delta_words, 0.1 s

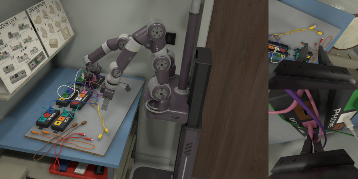R -211 997 1885, 16 75 64, -96 -3 28, 12. L -104 871 1293, -24 97 2, -9 0 -100, 36. Base. Camera 1074, 3 51 86, 100 -6 0

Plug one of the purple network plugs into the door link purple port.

R down 4 tipaway 0 close 10 L right 0 B500500500
